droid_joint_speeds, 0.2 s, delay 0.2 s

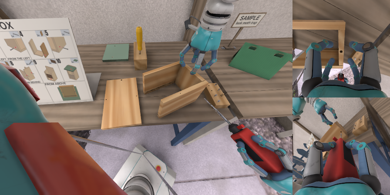R joints -5 19 -15 71 -51 61 -124, 361 -175 907, 48 88 3, 2 2 -100, 34, tips 0 -24 122, 22 0 122, 0 23 122, -25 0 122. L joints 73 23 -83 71 79 -74 -100, 492 74 990, 1 0 -100, 96 30 1, 56, tips 0 34 123, 34 0 123, 0 -35 123, -34 0 123. Torso joints 642. Base. Head 35 55. Camera 135 41 1225, 47 33 -82, 57 -82 0

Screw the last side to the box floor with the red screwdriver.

[0.00, 0.00, 0.00, 0.00, 0.00, 0.00, 0.00, 0.85, 0.000, 0.000, 0.000, 0.000, 0.000, 0.000, 0.000, 0.000, 0.000, 0.000, 0.000, 0.000, -0.05, -0.10, -0.03, -0.14, -0.02, 0.02, -0.04, 0.56, 0.000, 0.000, 0.000, 0.000, 0.000, 0.000, 0.000, 0.000, 0.000, 0.000, 0.000, 0.000, 0.000, 0.000, 0.000, 0.00, 0.00, 0.00]
